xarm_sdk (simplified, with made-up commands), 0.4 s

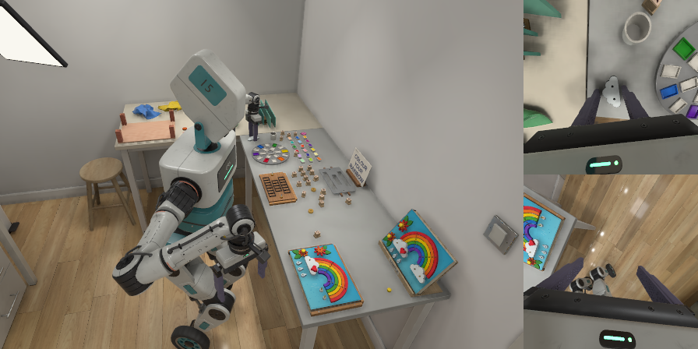R 330 -420 232, 0 0 -100, -64 -77 0, 128. L 32 782 14, 0 0 -100, 66 -75 0, 52. Base. Camera 516 -984 1064, -19 78 -59, 97 25 2
right.set_servo_cartesian([330.2, -419.8, 232.2, -180.0, 0.2, -40.0])
right.set_gripper_position(850)
left.set_servo_cartesian([32.5, 781.8, 13.6, -180.0, 0.1, 41.6])
left.set_gripper_position(344)
base.move(0.0, 0.0, 0.0)

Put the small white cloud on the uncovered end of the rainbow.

left.set_servo_cartesian([32.4, 781.7, 13.7, -180.0, 0.1, 41.6])
left.set_gripper_position(192)
base.move(0.0, -0.1, 0.0)
